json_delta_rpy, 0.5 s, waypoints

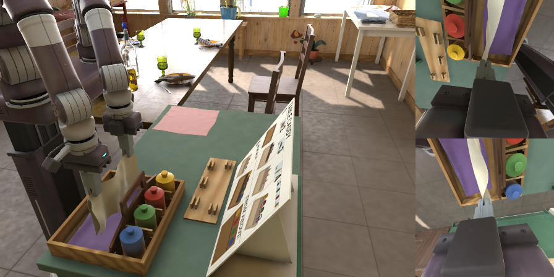R 349 -385 1038, 0 0 -100, 100 -3 0, 2. L 355 -212 1037, 0 -1 -100, -100 3 0, 2. Base. Camera 760 -899 1538, -20 83 -52, 97 22 -2

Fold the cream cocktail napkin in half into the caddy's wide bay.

{"right": {"position": {"x": 8.4, "y": -0.3, "z": -8.1}, "rotation": {"roll": 0.7, "pitch": 0.2, "yaw": -0.5}, "grip": 0.00}, "left": {"position": {"x": 7.3, "y": -0.6, "z": -8.6}, "grip": 0.00}, "base": {"forward": -0.5, "left": -0.3, "turn_left": 0.0}}
